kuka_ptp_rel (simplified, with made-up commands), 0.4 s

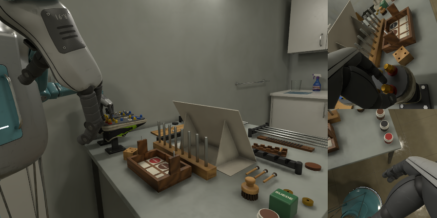R joints 84 18 -69 84 -84 95 -114, 413 -6 378, -72 23 -65, 69 19 -70, 96, tips 15 -12 123, 21 106 124, 4 106 125. L joints -51 17 86 90 91 -85 -73, -30 616 187, 0 0 -100, -100 -1 0, 13, tips 16 -27 124, 15 -66 125, 6 -44 67. Torso joints 432. Base. Camera 655 -191 416, -38 91 -18, 92 38 -4

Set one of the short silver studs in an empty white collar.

R: PTP_REL {A1 -0.16, A2 0.01, A3 -0.08, A4 -0.04, A5 -0.10, A6 -0.13, A7 -0.10}
L: PTP_REL {A1 0.95, A2 0.10, A3 4.10, A4 2.86, A5 -1.50, A6 -2.96, A7 5.06}
L: GRIP(14.3)
L: SET_middle({middle_x 0.0, middle_y -0.4, middle_z 3.2})
SET_torso({t1 1.4})
